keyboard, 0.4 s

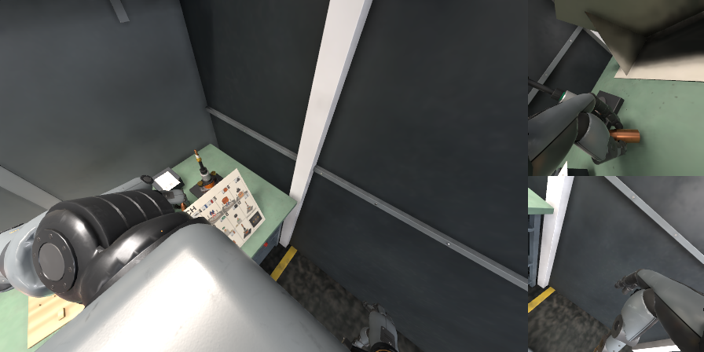R 305 710 -22, -1 100 1, 64 0 76, 96, tips 17 -13 122, 29 106 123, 6 107 125, -18 107 121. L -387 748 413, -5 98 21, -90 4 -43, 9, tips 16 -28 123, 25 -61 125, 6 -45 64, -14 -42 57. Base. Head 40 52. Camera 1593, 0 78 62, 100 0 0

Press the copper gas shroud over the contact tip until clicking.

L> a5 r1 s4 i13 e14 j1 x9
